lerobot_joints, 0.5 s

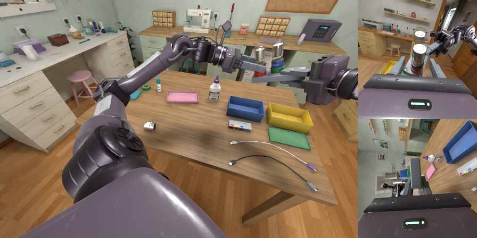R joints 91 14 -71 72 -40 15 157, 608 195 332, 20 92 -33, 13 -36 -93, 20. L joints 37 73 -13 99 -41 34 -100, 588 276 344, 57 -81 -11, -80 -58 11, 65. Torso joints 611. Camera 104 69 544, 41 57 -71, 81 -59 0
{"right_j1.pos": 90.5, "right_j2.pos": 13.9, "right_j3.pos": -70.5, "right_j4.pos": 72.3, "right_j5.pos": -40.2, "right_j6.pos": 15.3, "right_j7.pos": 156.7, "right_grip.pos": 18, "left_j1.pos": 36.6, "left_j2.pos": 73.1, "left_j3.pos": -13.3, "left_j4.pos": 98.8, "left_j5.pos": -40.8, "left_j6.pos": 34.2, "left_j7.pos": -100.2, "left_grip.pos": 59, "t1.pos": 610.8}

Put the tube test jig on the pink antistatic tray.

{"right_j1.pos": 90.4, "right_j2.pos": 14.0, "right_j3.pos": -70.4, "right_j4.pos": 72.5, "right_j5.pos": -39.9, "right_j6.pos": 15.3, "right_j7.pos": 156.7, "right_grip.pos": 0, "left_j1.pos": 63.7, "left_j2.pos": 69.0, "left_j3.pos": -33.8, "left_j4.pos": 85.9, "left_j5.pos": -63.4, "left_j6.pos": 38.3, "left_j7.pos": -118.3, "left_grip.pos": 70, "t1.pos": 610.9}
